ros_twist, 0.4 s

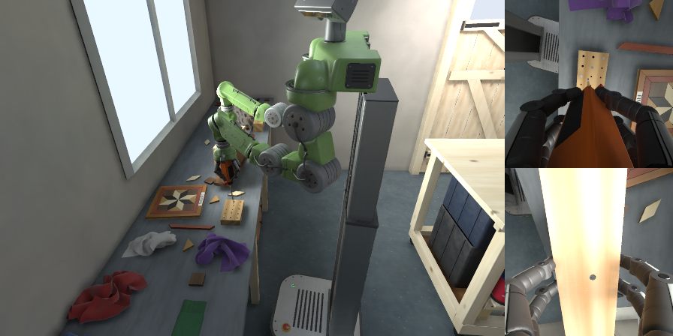R 540 -363 1060, 1 0 -100, 100 -1 1, 73, tips 18 -46 146, 18 42 146, -18 42 146, -18 -46 146. L 432 -22 1036, -6 0 -100, 97 23 -6, 16, tips 20 15 144, 18 -17 145, -18 -19 145, -18 18 145. Base. Camera 20 1003 1729, 24 -82 -51, -97 -26 -5

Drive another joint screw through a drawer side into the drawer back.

right_twist: {linear: {x: 0.000, y: 0.000, z: 0.000}, angular: {x: 0.00, y: 0.00, z: 0.00}}
right_gripper: {position: 0.058}
right_thumb: {thumb_x: 0.000, thumb_y: 0.000, thumb_z: 0.000}
right_index: {index_x: 0.000, index_y: 0.000, index_z: 0.000}
right_middle: {middle_x: 0.000, middle_y: 0.000, middle_z: 0.000}
right_ring: {ring_x: 0.000, ring_y: 0.000, ring_z: 0.000}
left_twist: {linear: {x: 0.026, y: 0.004, z: 0.030}, angular: {x: -0.15, y: 0.55, z: 0.75}}
left_gripper: {position: 0.001}
left_thumb: {thumb_x: 0.000, thumb_y: 0.000, thumb_z: 0.000}
left_index: {index_x: 0.000, index_y: 0.000, index_z: 0.000}
left_middle: {middle_x: 0.000, middle_y: 0.000, middle_z: 0.000}
left_ring: {ring_x: 0.000, ring_y: 0.000, ring_z: 0.000}
cmd_vel: {linear: {x: 0.000, y: 0.000}, angular: {z: 0.000}}
